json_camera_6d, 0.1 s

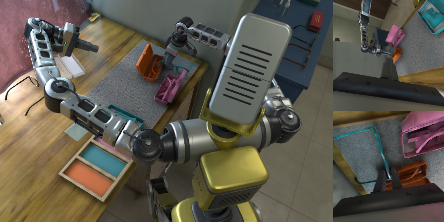R 11 -228 1340, -30 55 78, -41 67 -63, 16. L -266 -232 1081, 85 20 49, -50 59 63, 0. Base. Camera 961, 10 -62 -78
{"right": {"position": [0.011, -0.228, 1.340], "rotation": [0.865, 0.502, -0.026, -0.406, 0.667, -0.625], "gripper": 0.016}, "left": {"position": [-0.266, -0.232, 1.081], "rotation": [0.157, 0.785, -0.599, -0.504, 0.586, 0.635], "gripper": 0.000}, "base": [0.000, 0.000, 0.000]}

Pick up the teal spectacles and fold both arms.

{"right": {"position": [0.011, -0.229, 1.340], "rotation": [0.865, 0.502, -0.026, -0.406, 0.667, -0.625], "gripper": 0.000}, "left": {"position": [-0.266, -0.232, 1.081], "rotation": [0.158, 0.785, -0.600, -0.504, 0.586, 0.634], "gripper": 0.000}, "base": [0.000, 0.000, 0.000]}
